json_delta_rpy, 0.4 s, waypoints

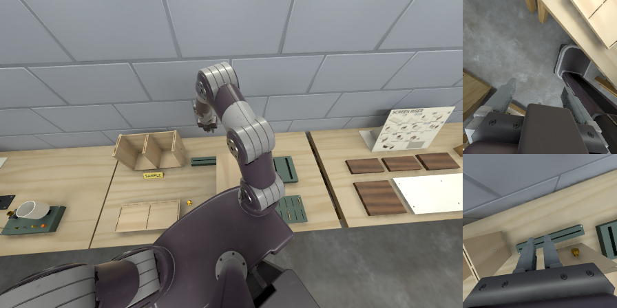R 515 -252 1059, 20 -16 -97, -62 -78 0, 18. L 104 462 1080, 0 0 -100, 1 -100 0, 94. Base. Head -34 60. Camera -4 -38 1741, 41 -28 -87, -57 -82 0

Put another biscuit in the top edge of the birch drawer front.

{"right": {"position": {"x": -121.9, "y": -47.7, "z": 4.3}, "rotation": {"roll": -1.3, "pitch": -2.4, "yaw": -7.0}}, "left": {"position": {"x": -0.4, "y": 0.7, "z": -0.3}, "rotation": {"roll": -0.1, "pitch": 0.0, "yaw": 0.0}}, "base": {"forward": 0.0, "left": -0.1, "turn_left": 0.0}}
